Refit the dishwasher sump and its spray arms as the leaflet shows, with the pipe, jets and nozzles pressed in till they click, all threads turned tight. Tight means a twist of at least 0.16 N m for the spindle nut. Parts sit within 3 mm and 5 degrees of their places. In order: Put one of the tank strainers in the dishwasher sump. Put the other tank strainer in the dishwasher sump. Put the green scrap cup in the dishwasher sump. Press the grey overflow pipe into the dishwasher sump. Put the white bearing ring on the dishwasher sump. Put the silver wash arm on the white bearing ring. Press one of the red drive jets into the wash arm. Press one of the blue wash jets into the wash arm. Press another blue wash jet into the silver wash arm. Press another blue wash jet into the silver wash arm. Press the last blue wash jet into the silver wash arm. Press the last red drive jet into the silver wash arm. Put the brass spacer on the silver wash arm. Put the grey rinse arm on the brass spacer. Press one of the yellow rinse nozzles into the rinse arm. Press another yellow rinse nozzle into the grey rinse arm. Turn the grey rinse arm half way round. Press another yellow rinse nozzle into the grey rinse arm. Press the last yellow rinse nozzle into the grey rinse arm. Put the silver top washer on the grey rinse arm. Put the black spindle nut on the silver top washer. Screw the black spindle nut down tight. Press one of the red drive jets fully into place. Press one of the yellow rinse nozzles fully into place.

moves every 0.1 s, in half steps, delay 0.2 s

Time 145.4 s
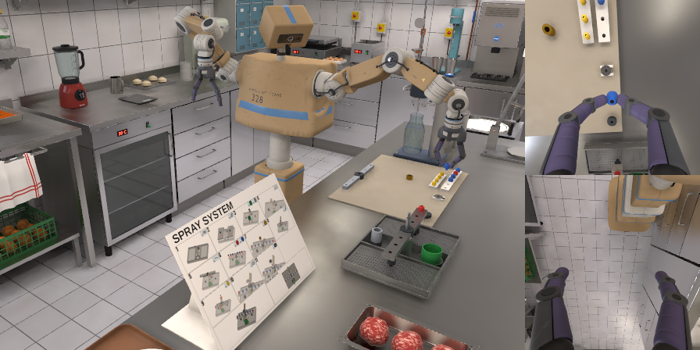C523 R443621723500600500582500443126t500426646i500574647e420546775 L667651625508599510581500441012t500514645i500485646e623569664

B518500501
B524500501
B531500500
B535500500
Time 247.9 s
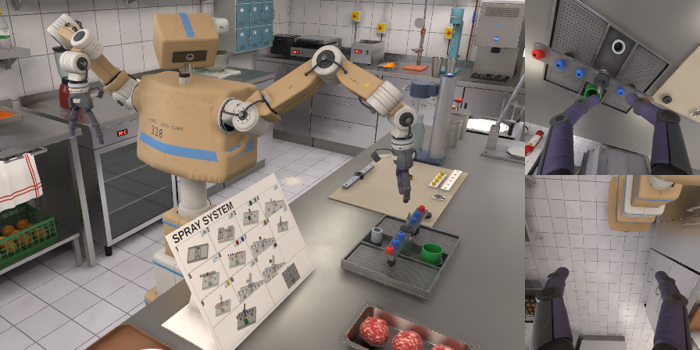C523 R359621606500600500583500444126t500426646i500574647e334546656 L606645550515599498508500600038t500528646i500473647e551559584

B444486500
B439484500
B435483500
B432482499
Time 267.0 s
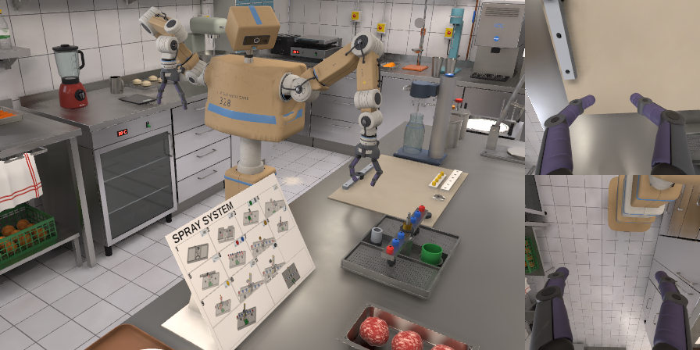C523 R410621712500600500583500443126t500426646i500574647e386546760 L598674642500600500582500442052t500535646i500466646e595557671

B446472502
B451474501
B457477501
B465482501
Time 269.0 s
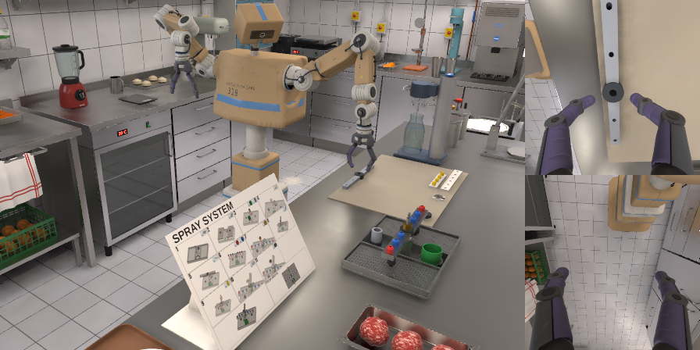C523 R415622754500600500583500444126t500426646i500574647e391546806 L603680683500600500582500443052t500535646i500466646e603561715

L498518504
L498516504
L499508502
hold
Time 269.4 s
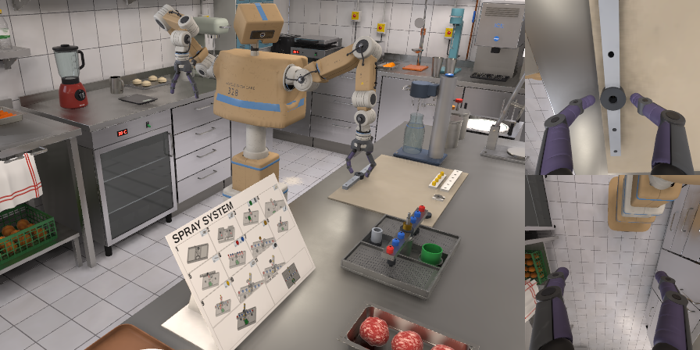C523 R415621754500600500583500444126t500426646i500574647e391546806 L603686683500600500582500443052t500535646i500466646e605566712

hold
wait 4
L500498504
hold
hold
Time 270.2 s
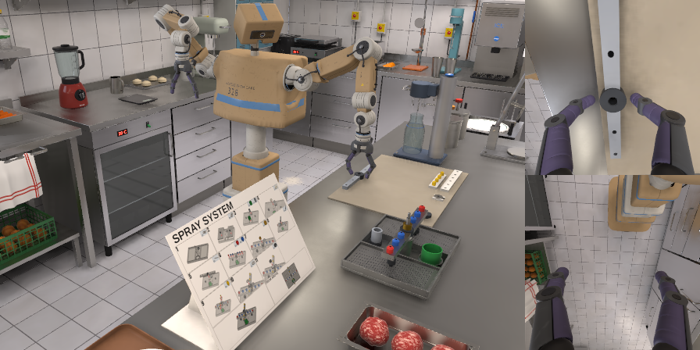C523 R415621754500600500583500444126t500426646i500574647e391546806 L603687683500600500582500443052t500535646i500466646e605567711

hold
L499498502t500495500i500505500
L499500502
Lt500495500
Lt500495500i500505500
Lt500495500i500505500
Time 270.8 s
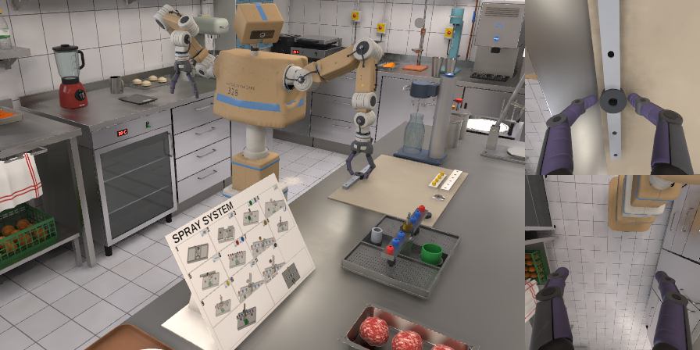C523 R415622754500600500583500444126t500426646i500574647e391546806 L603687683500600500582500443045t500531646i500470646e605568711

Lt500494500i500505500
Lt500499500i500501500
Lt500492498i500512497
Lt500484494i500524492
L499494502t500477491i500532487
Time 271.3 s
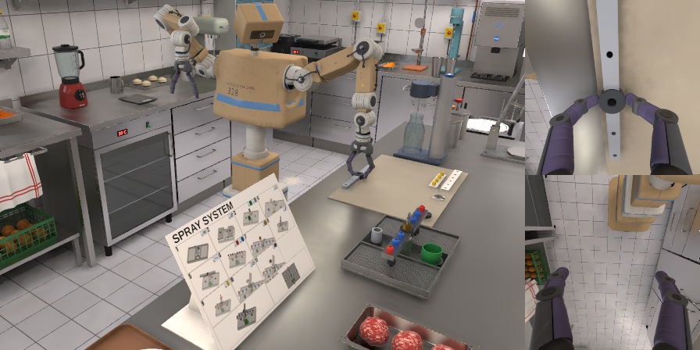C523 R415621754500600500583500444126t500426646i500574647e391546806 L603687683500600500582500443037t500527647i500473647e605568711

L502476501500498500500
L505456498500492500500t500478492i500532487
L519442486500472500500i500532486
L533436473500452500500
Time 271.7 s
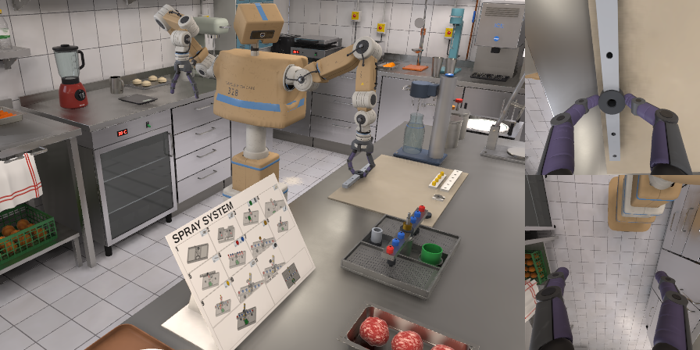C523 R415621754500600500583500444126t500426646i500574647e391546806 L604684683500600500583500444033t500524645i500475646e605567712

L546434463500438500500
L551438459500432500500
L553440458500430500500
L551440457500430500500
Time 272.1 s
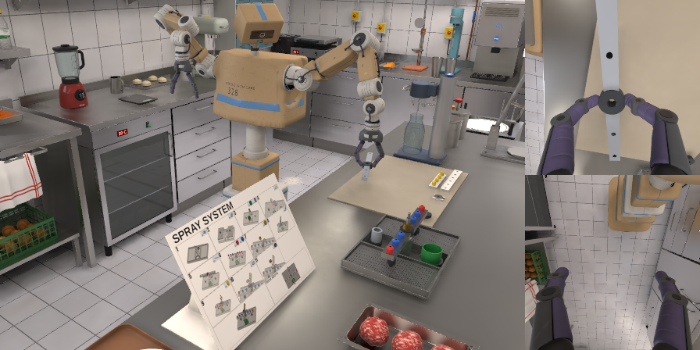C523 R415621754500600500583500444126t500426646i500574647e391546806 L611672676500600500597500477033t500524646i500475646e603561716

L553438458500428500500
L550440461498430499500
L551440459499430497500
L551442459501432498500
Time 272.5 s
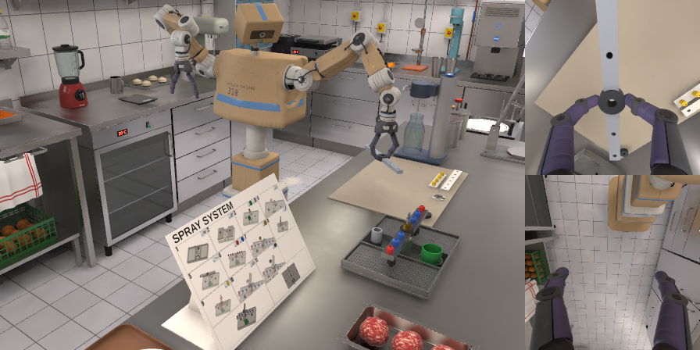C523 R415622754500600500583500444126t500426646i500574647e391546806 L622659667500600500596500529033t500524646i500475646e602561715

L546448463500438500500
L542452468500444500500
L531462479498458499500
L519474486499472497500
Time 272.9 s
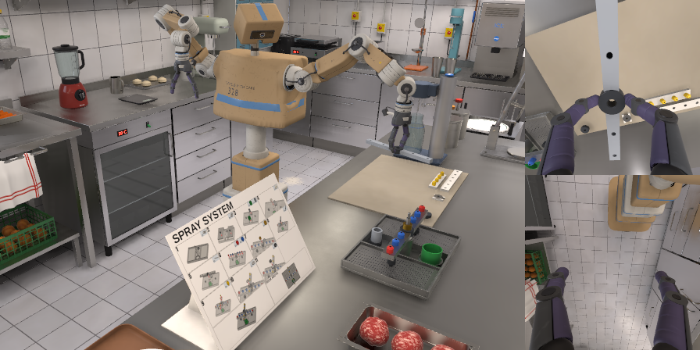C523 R415622754500600500583500444126t500426646i500574647e391546806 L633648658500600501571500570033t500524646i500475646e600564707

L509486495
L504492502500496500500
L500496504
hold
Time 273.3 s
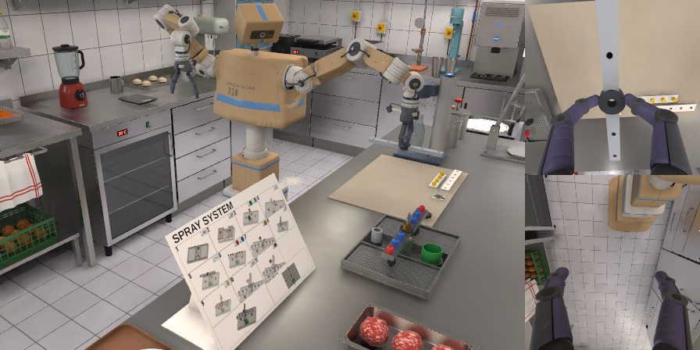C523 R415622754500600500583500444126t500426646i500574647e391546806 L636644655500600500558499582033t500524646i500475646e597567701

hold
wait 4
B501500500
B504502500
B509504500
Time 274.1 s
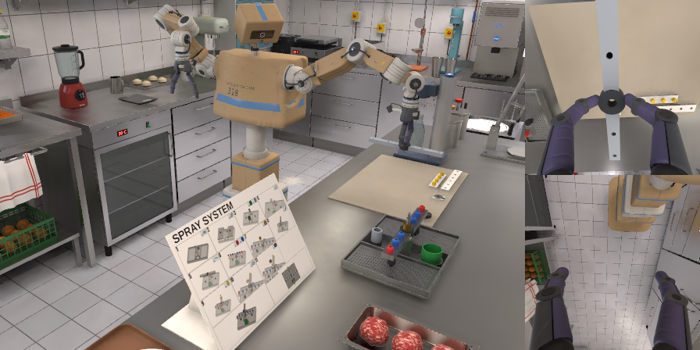C523 R415622754500600500583500444126t500426646i500574647e391546806 L636644655500600500557500582033t500524646i500475646e597567700

L499498502 B515505500
B520507500
B524509500
B529511500
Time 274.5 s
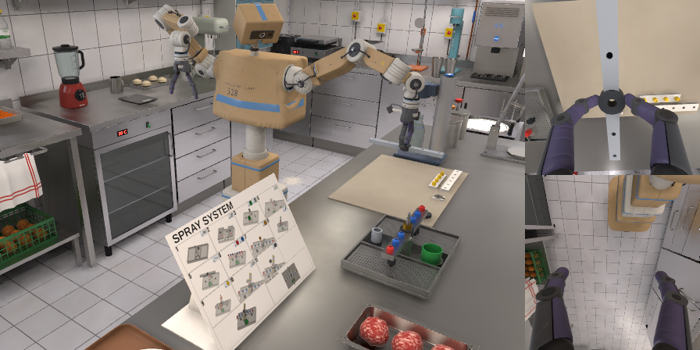C523 R414621751500600500583500444126t500426646i500574647e390546802 L636644651500600500557500582033t500524646i500475646e596567696

B533513500
B537514500
B541516500
B544517500
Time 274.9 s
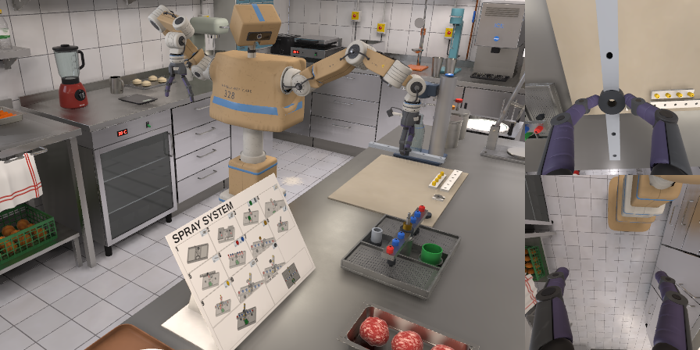C523 R411622738500600500583500444126t500426646i500574647e387546790 L633644639500600500557500582033t500524646i500475646e593567684

B546518499
B548518499
B552519500
B552520500
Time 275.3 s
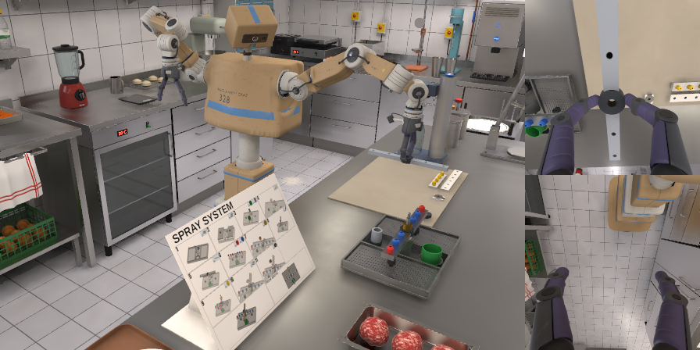C523 R407622719500600500583500444126t500426646i500574647e383546771 L628644620500600501558500582033t500524646i500475646e589567665

B552520500
B552520500
B551519500
B550519500
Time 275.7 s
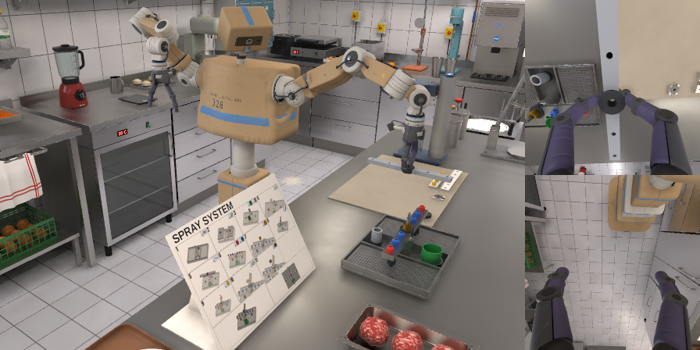C523 R401622696500600500583500444126t500426646i500574647e377546748 L623644597500600501558499582033t500524646i500475646e583567642

B549519500
B546518499
B545517499
B542516500
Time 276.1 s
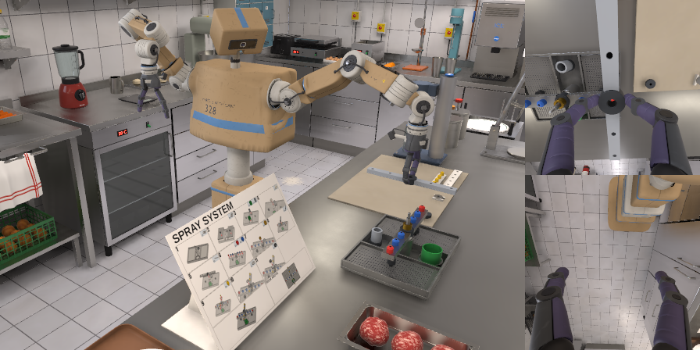C523 R396622675500600500583500444126t500426646i500574647e372546726 L617644575500600500558500582033t500524646i500475646e578567621

B538514500
B534513500
B530512500
B525510500
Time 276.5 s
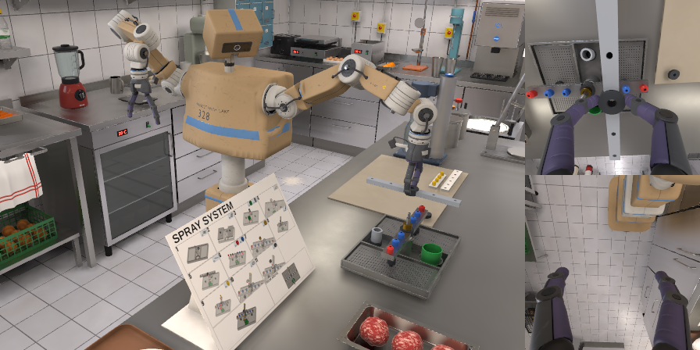C523 R392622656500600500583500444126t500426646i500574647e368546708 L613644556500600501558499582033t500524646i500475646e574567602

B521508500
B516506500
B511504500
B505502500
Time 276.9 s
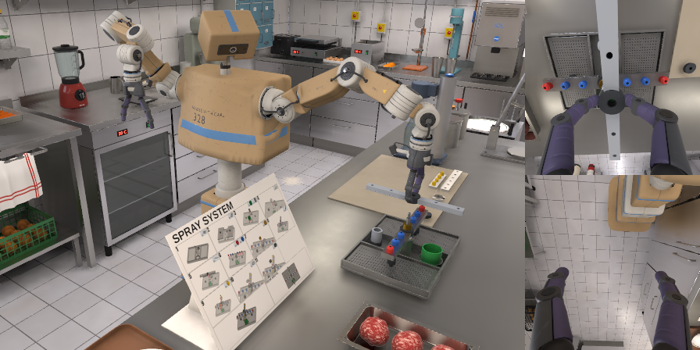C523 R389621644500600500583500444126t500426646i500574647e365546697 L610644544500600501558500582033t500524646i500475646e571567590

hold
hold
hold
hold
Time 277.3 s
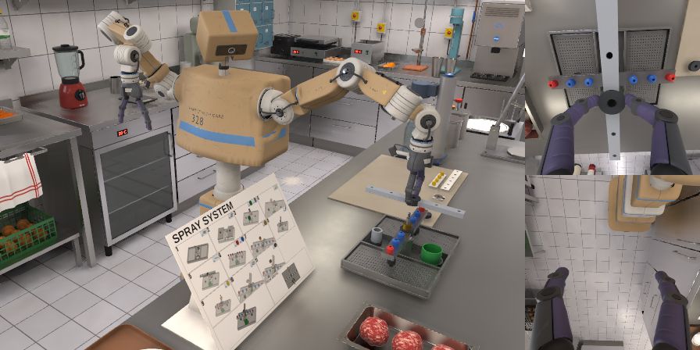C523 R388621642500600500583500444126t500426646i500574647e364546694 L610644541500600500558500582033t500524646i500475646e570567587

L496510500
L493522501497500501500
L492526503
L494522504496502500500
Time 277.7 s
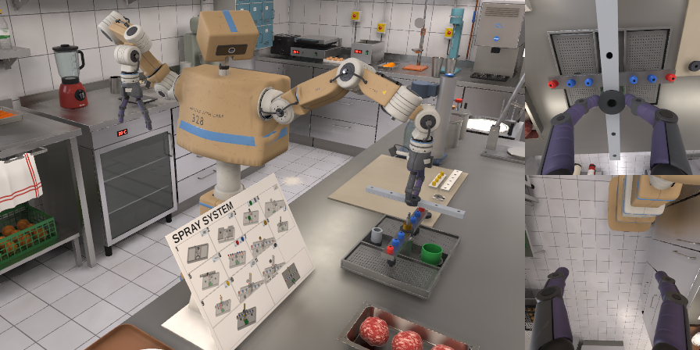C523 R388622641500600500583500444126t500426646i500574647e364546693 L609645541500600500558500582033t500524646i500475646e571567587

L497512503
hold
hold
hold
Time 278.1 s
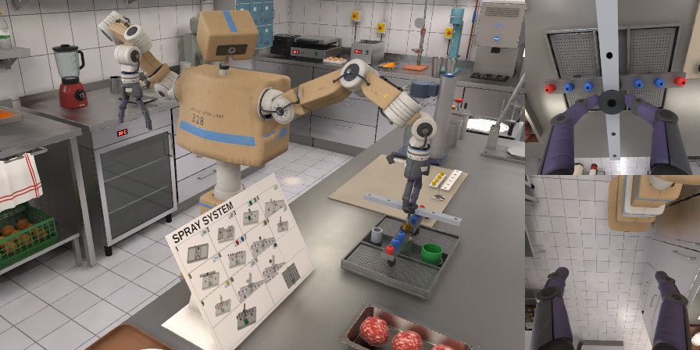C523 R388621642500600500583500444126t500426646i500574647e364546693 L608650541499600498558502581033t500524646i500475646e573569589

hold
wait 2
L498500506500498500500
L497506507
L497510507
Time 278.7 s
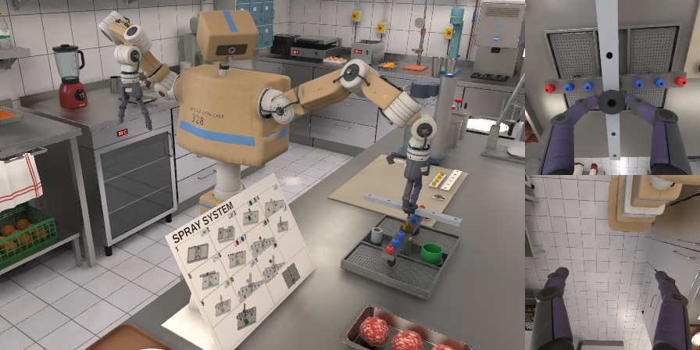C523 R388621642500600500583500444126t500426646i500574647e364546693 L608650541500600498558502581033t500524646i500475646e573569589

L499512506
L500514504
L498516504
L498514504
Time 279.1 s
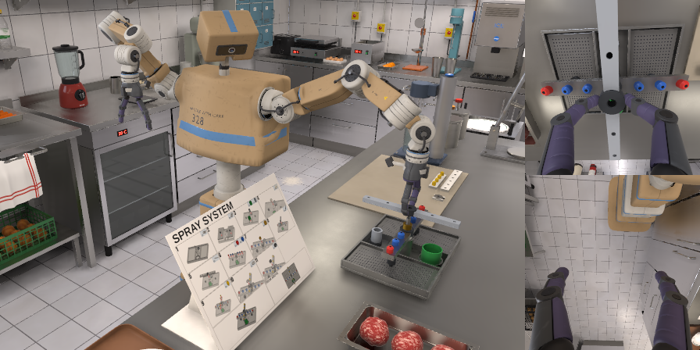C523 R388621642500600500583500444126t500426646i500574647e364546693 L608653542500600498558502582033t500524646i500475646e575570590

L498514504
L498514504
L498516504
L498516504
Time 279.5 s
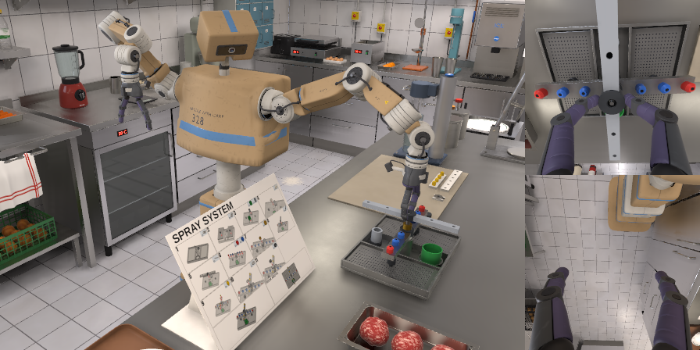C523 R388621642500600500583500444126t500426646i500574647e364546693 L608657542500600498558502582033t500524646i500475646e576572590

L498510504
L498502504
Lt500479493i500533486
hold
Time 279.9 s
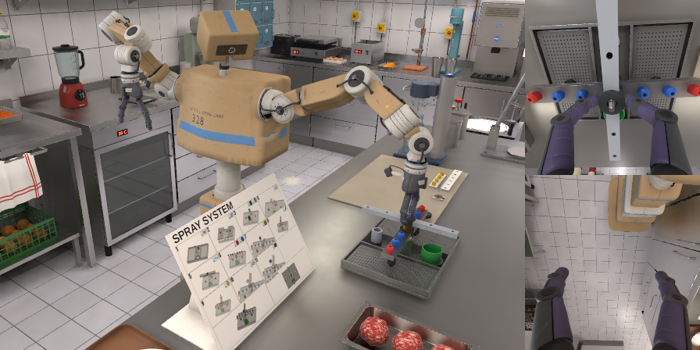C523 R388621642500600500583500444126t500426646i500574647e364546693 L608661541500600498558502582033t500524646i500475646e577574590

hold
L498498504t500489497i500518495
Lt500500499i500500501
Lt500502500i500498500
Lt500504500i500496500
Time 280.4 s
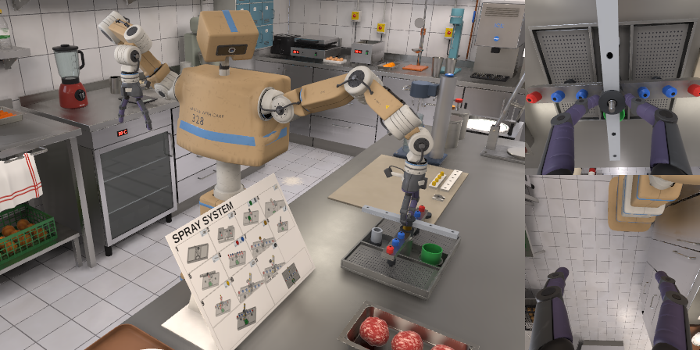C523 R388621642500600500583500444126t500426646i500574647e364546693 L608661541500600498558502582033t500524646i500475646e577574590

Lt500508500i500492499
L500496504t500509500i500492500
Lt500505500i500495500
hold
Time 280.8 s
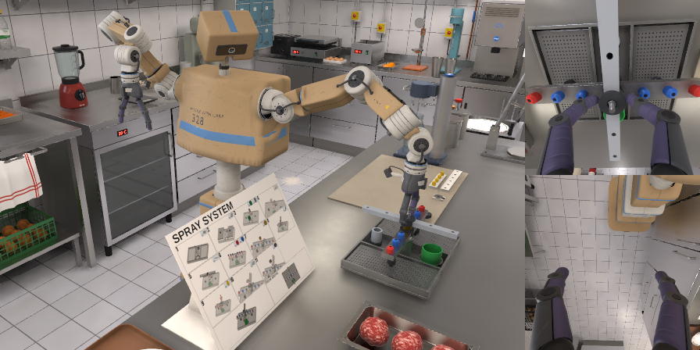C523 R388622642500600500583500444126t500426646i500574647e364546693 L608661541500600498558502582042t500529646i500470647e577574589

hold
hold
L498486504
L498470504
L494452508500490500500
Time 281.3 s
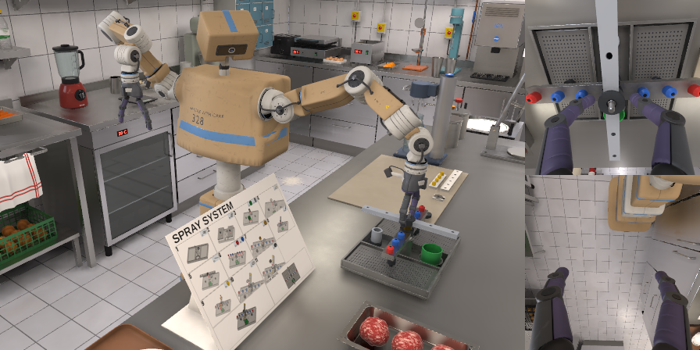C523 R388622642500600500583500444126t500426646i500574647e364546693 L608661542500600498558502582052t500534646i500466647e577574590

L487442514503474499500
L479450519503458499500
L472474525503444497500
L474492535503436497500
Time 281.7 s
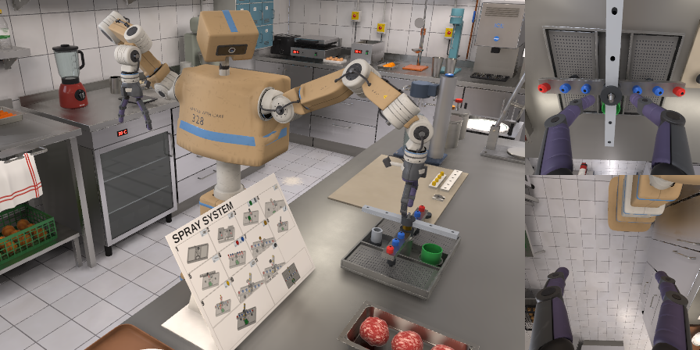C523 R388621642500600500583500444126t500426646i500574647e364546693 L607651543501600499547500588052t500534646i500466647e575569591

L482496542504432495500
L497496553502432494500e520496539
L511496566502432494500e515486546
L525498578502434494500e517488553
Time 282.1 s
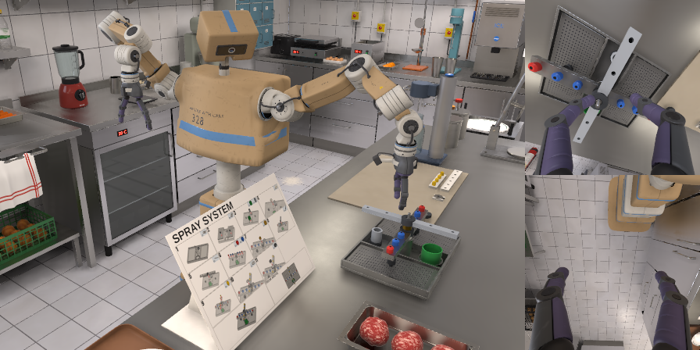C523 R388621642500600500583500444126t500426646i500574647e364546693 L603650550503600502502498600052t500534646i500466647e578567598

L538498588501434494500e519494558
L545506589501438494500e516496555
L541518581501446494500e513500545
L531528559500460496500
